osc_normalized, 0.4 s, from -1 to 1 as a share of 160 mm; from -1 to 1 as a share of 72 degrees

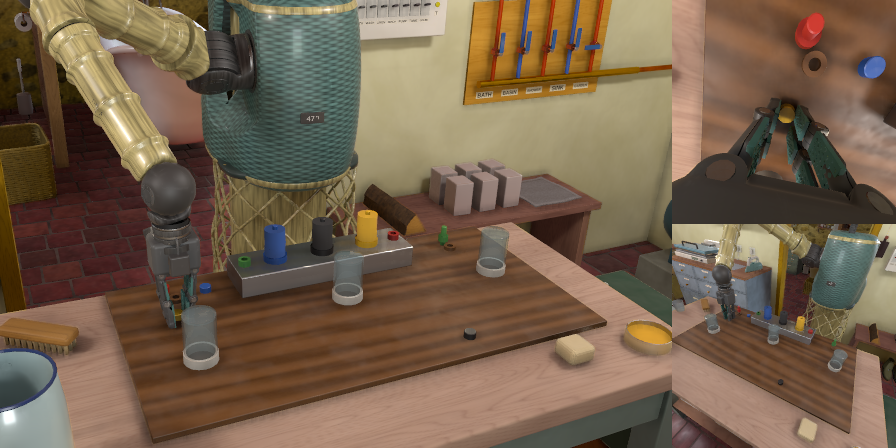R 740 -408 34, 0 1 -100, -10 100 1, 20. Camera 1878 -522 731, -85 30 -42, 32 95 3

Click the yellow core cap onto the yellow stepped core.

[-0.053, 0.220, 0.366, 0.000, 0.000, 0.000, 0.84]
